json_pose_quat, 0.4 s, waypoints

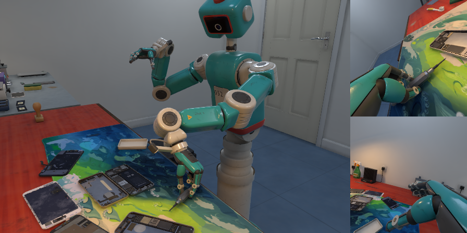R 356 -128 997, 45 66 -60, 88 -21 43, 63, tips 10 -8 81, 14 69 82, 3 70 83, -8 70 80, -19 69 68. L 464 312 766, 26 16 -95, 50 -87 0, 5, tips 11 -20 83, 11 -40 84, 4 -30 43, -7 -27 39, -15 -27 34. Camera 745 728 1108, -49 -81 -31, -85 52 -1
{"right": {"position": [0.356, -0.128, 0.997], "rotation": [0.088, -0.642, -0.622, -0.438], "gripper": 0.063, "thumb": [0.010, -0.008, 0.081], "index": [0.014, 0.069, 0.082], "middle": [0.003, 0.070, 0.083], "ring": [-0.008, 0.070, 0.080], "little": [-0.019, 0.069, 0.068]}, "left": {"position": [0.464, 0.312, 0.766], "rotation": [0.042, -0.954, -0.256, -0.150], "gripper": 0.005, "thumb": [0.011, -0.020, 0.083], "index": [0.011, -0.040, 0.084], "middle": [0.004, -0.030, 0.043], "ring": [-0.007, -0.027, 0.039], "little": [-0.015, -0.027, 0.034]}}

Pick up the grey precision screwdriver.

{"right": {"rotation": [0.088, -0.642, -0.623, -0.439]}, "left": {"position": [0.464, 0.313, 0.766], "gripper": 0.000, "thumb": [0.012, -0.029, 0.080], "index": [0.012, -0.031, 0.081], "little": [-0.014, -0.027, 0.034]}}
